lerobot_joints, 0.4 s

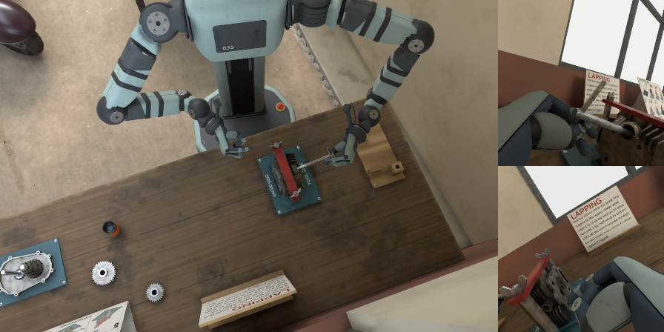R joints 50 45 57 131 -67 25 -70, 379 -15 100, 28 94 -17, 96 -29 -1, 0, tips 17 37 67, 15 40 104, 5 37 62, -8 34 55. L joints 91 66 23 107 -59 -12 -42, 451 207 105, 18 -93 -31, -94 -8 -32, 0, tips 12 -52 97, 18 -35 103, 4 -24 94, -9 -37 46. Torso joints 770. Base. Camera 834 -45 1335, -31 2 -95, 13 99 -2
{"right_j1.pos": 50.1, "right_j2.pos": 44.6, "right_j3.pos": 57.0, "right_j4.pos": 130.9, "right_j5.pos": -67.4, "right_j6.pos": 25.3, "right_j7.pos": -69.6, "right_grip.pos": 0, "right_thumb_x.pos": 17.4, "right_thumb_y.pos": 37.2, "right_thumb_z.pos": 67.3, "right_index_x.pos": 14.7, "right_index_y.pos": 40.1, "right_index_z.pos": 104.2, "right_middle_x.pos": 5.1, "right_middle_y.pos": 36.8, "right_middle_z.pos": 62.1, "right_ring_x.pos": -8.1, "right_ring_y.pos": 34.1, "right_ring_z.pos": 55.3, "left_j1.pos": 90.7, "left_j2.pos": 65.7, "left_j3.pos": 23.0, "left_j4.pos": 106.6, "left_j5.pos": -59.2, "left_j6.pos": -12.2, "left_j7.pos": -42.2, "left_grip.pos": 0, "left_thumb_x.pos": 12.5, "left_thumb_y.pos": -52.4, "left_thumb_z.pos": 97.0, "left_index_x.pos": 18.3, "left_index_y.pos": -35.3, "left_index_z.pos": 102.6, "left_middle_x.pos": 3.5, "left_middle_y.pos": -24.0, "left_middle_z.pos": 94.3, "left_ring_x.pos": -8.6, "left_ring_y.pos": -36.8, "left_ring_z.pos": 46.3, "t1.pos": 770.1, "forward.pos": 0.0, "left.pos": 0.0, "turn_left.pos": 0.0}

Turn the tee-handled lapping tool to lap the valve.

{"right_j1.pos": 50.0, "right_j2.pos": 44.7, "right_j3.pos": 56.9, "right_j4.pos": 130.9, "right_j5.pos": -67.3, "right_j6.pos": 25.1, "right_j7.pos": -69.5, "right_grip.pos": 0, "right_thumb_x.pos": 17.8, "right_thumb_y.pos": 37.0, "right_thumb_z.pos": 67.5, "right_index_x.pos": 14.9, "right_index_y.pos": 39.5, "right_index_z.pos": 104.0, "right_middle_x.pos": 5.2, "right_middle_y.pos": 36.8, "right_middle_z.pos": 62.0, "right_ring_x.pos": -8.1, "right_ring_y.pos": 34.1, "right_ring_z.pos": 55.2, "left_j1.pos": 85.1, "left_j2.pos": 62.1, "left_j3.pos": 25.9, "left_j4.pos": 103.5, "left_j5.pos": -65.2, "left_j6.pos": -12.2, "left_j7.pos": -44.9, "left_grip.pos": 0, "left_thumb_x.pos": 18.4, "left_thumb_y.pos": -71.2, "left_thumb_z.pos": 82.0, "left_index_x.pos": 14.1, "left_index_y.pos": -21.2, "left_index_z.pos": 94.0, "left_middle_x.pos": 3.3, "left_middle_y.pos": -23.4, "left_middle_z.pos": 93.8, "left_ring_x.pos": -8.5, "left_ring_y.pos": -36.3, "left_ring_z.pos": 46.7, "t1.pos": 770.3, "forward.pos": 0.1, "left.pos": 0.2, "turn_left.pos": 0.1}
